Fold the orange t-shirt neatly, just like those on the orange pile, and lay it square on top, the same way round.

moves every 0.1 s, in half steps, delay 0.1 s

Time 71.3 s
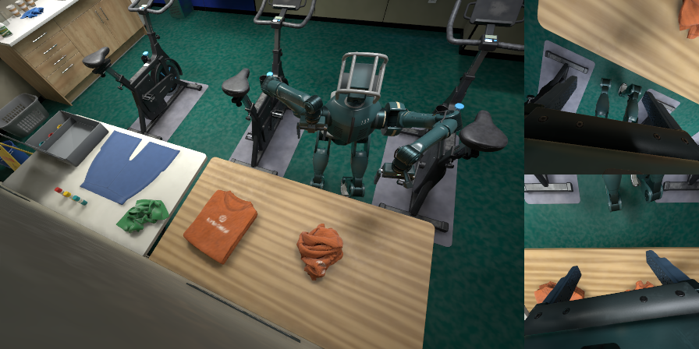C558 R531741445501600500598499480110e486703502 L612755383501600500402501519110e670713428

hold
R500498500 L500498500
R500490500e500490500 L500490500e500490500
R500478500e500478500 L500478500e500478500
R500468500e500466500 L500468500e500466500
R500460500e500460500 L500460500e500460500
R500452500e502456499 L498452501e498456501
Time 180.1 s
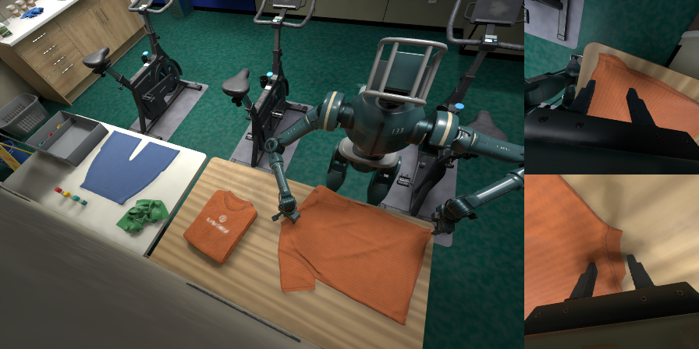C558 R499818369500600500427500568051e486750443 L658789342500600500469500405053e723710371

R500508500
hold
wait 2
R500506500500500500492
hold
R499506503503500501500
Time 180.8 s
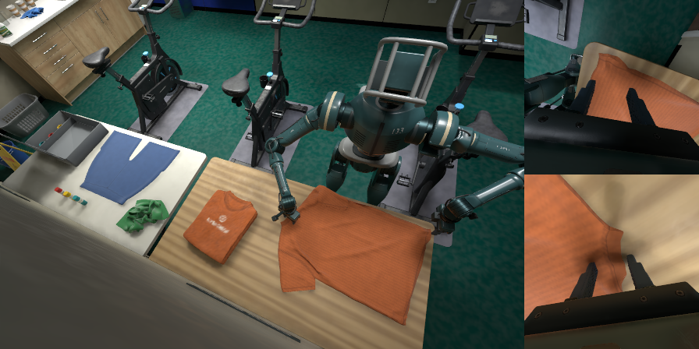C558 R500819369501600499427501568047e486750443 L658789342500600500469500405053e723710371

hold
R499508503503500501490
hold
hold
R497506503
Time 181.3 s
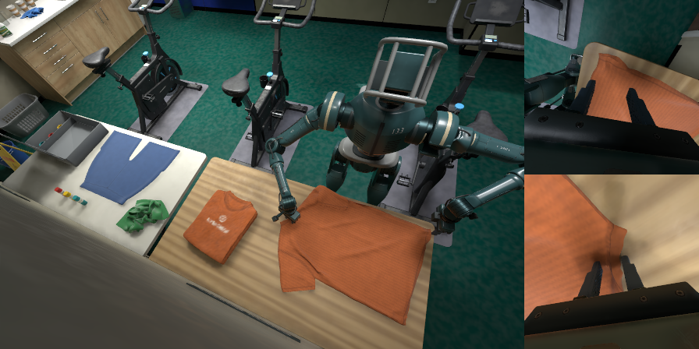C558 R500819368501600499427501568034e486750442 L658789342500600500469500405053e723710371

R497506503503500501492
hold
hold
R497508503
R497508503501500502490
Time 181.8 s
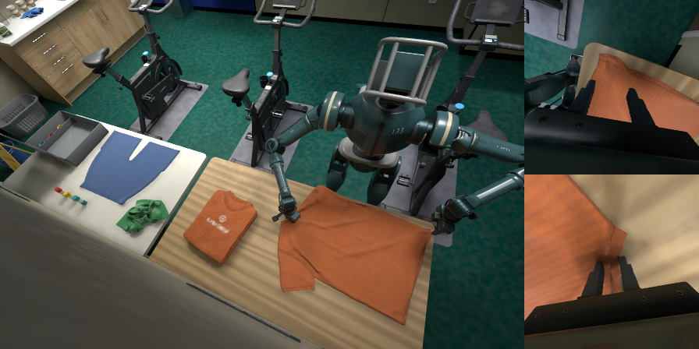C558 R500819368501600500427501568026e486750442 L658789342500600500469500405053e723710371

hold
R498506505
hold
R497508503503500501493
hold
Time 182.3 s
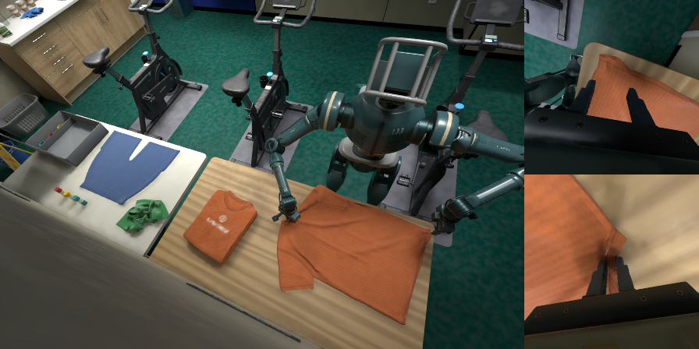C558 R500819368500600499427501568013e486750442 L658789342500600500469500405053e723710371

R497508503503500501497
hold
hold
hold
R498506505
hold
hold
R499508503
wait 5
R499506503
hold
hold
R499508503
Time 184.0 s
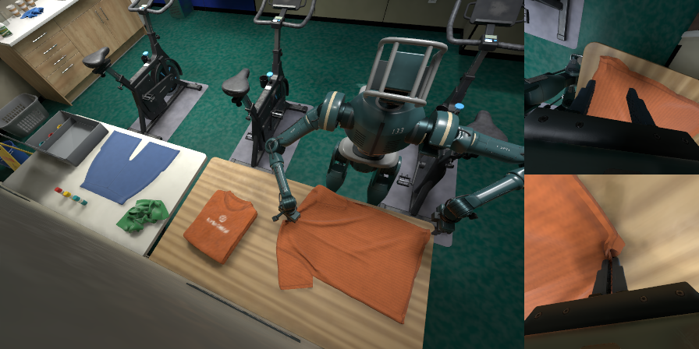C558 R500819369500600500427500568004e486750442 L658789342500600500469500405053e723710371

hold
hold
hold
R499506503
hold
hold
R499508503
hold
hold
R499506503
hold
R499508503
hold
hold
hold
R499506503
hold
hold
R499508503
hold
hold
hold
R499506503
hold
hold
R499508503
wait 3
R499506503
hold
hold
R499508503
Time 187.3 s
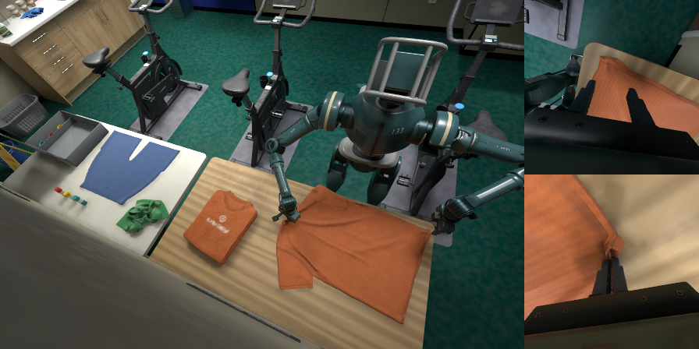C558 R500819369500600500427500568004e486750442 L658789342500600500469500405053e723710371

hold
hold
R499506503
hold
R499508503
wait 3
R498498501499500498500
R497494503501500497495
R495486504500500496500
R495476504498502495500
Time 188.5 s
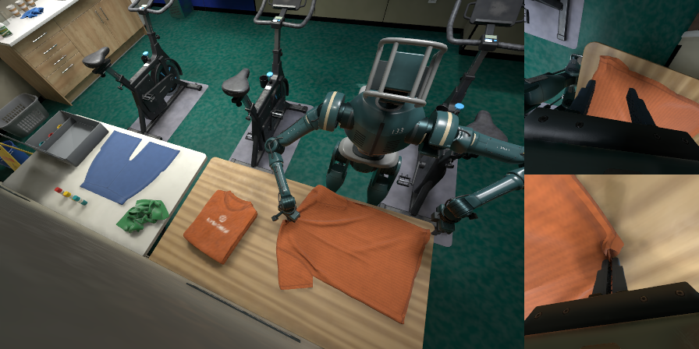C558 R499818369502600500427501568003e485750443 L658789342500600500469500405053e723710371

R493466503498502495500
R493462503498500495500
R495462502497500493500
R495462502496500491500
R495460502495500489500
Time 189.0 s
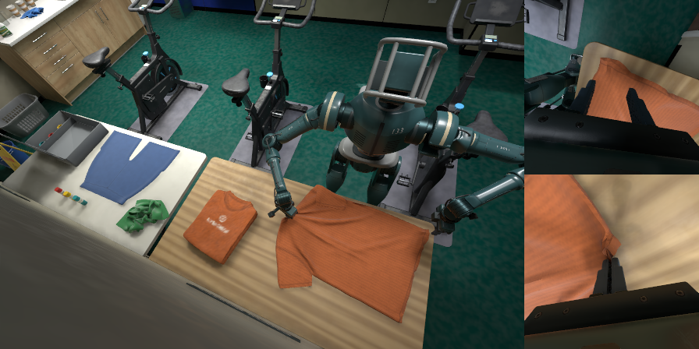C558 R498809370508600497427508568003e483746446 L658789342500600500469500405053e723710371

R496460500494500487500
R496462500494500487500
R497462499494500487500
R498466501495500489500
R497470499496500491500
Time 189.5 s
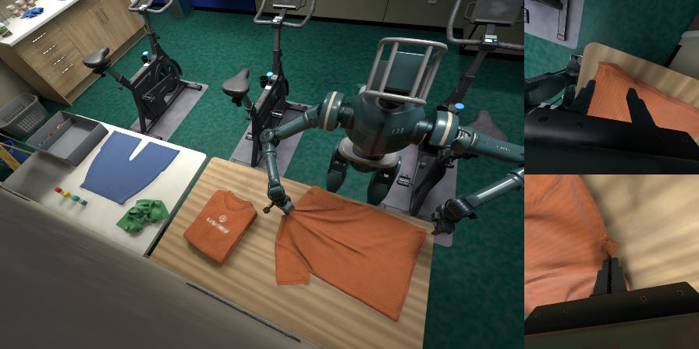C558 R497798370519598492429519568003e480742450 L658789342500600500469500405053e723710371

R497478499497500493500
R497484499498500495500
R498492501498500496500
hold
hold
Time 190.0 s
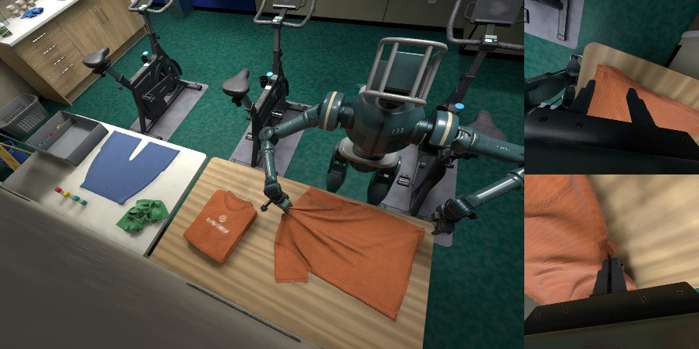C558 R496794370524597490430524567003e479740451 L658789342500600500469500405053e723710371

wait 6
R501502502501500502500
R503506501502500505500
R503512501504500509500
R504514500505500511500
R505518502507500515500
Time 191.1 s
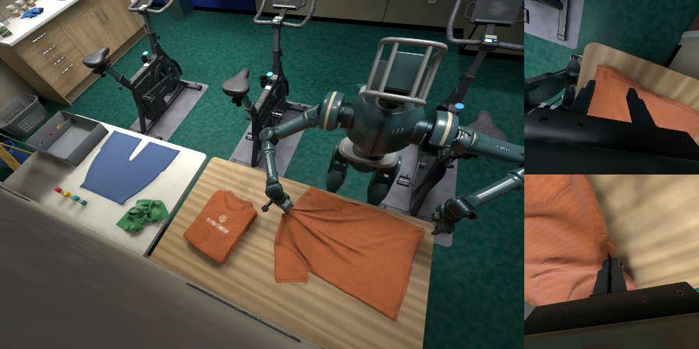C558 R497795370520598491429520567003e479741451 L658789342500600500469500405053e723710371

R507520501507500516500
R509520500508500518500
R511522500508500518500
R513522499510500517500
R513522499510500517500
